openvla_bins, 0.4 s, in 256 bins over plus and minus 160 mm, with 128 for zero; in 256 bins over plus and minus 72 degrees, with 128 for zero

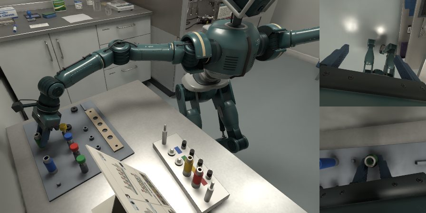R -426 123 709, -34 89 31, -72 -46 52, 25. L 633 -162 723, -3 77 63, -94 20 -28, 110. Base. Camera 606, 3 -77 -63

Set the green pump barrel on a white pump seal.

155 94 95 128 125 125 1 128 128 128 128 128 128 255 128 128 128
